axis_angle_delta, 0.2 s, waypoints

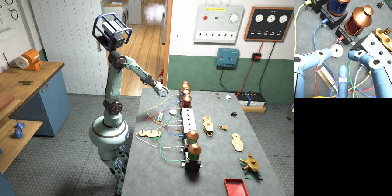R 395 274 241, 66 26 -71, 37 -93 0, 32, tips 0 -31 146, 17 10 149, -18 11 149. Base. Camera 352 -1206 1196, -7 82 -57, 100 9 1

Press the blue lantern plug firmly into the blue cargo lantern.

position: 0.8 1.5 -1.2; rotation: -0.17 0.39 -0.90 1.7; gripper: 2.7; thumb: 0.0 -0.1 0.1; index: -0.4 -0.2 -0.1; middle: 0.4 -0.2 -0.1
base: 0.0 0.0 0.0
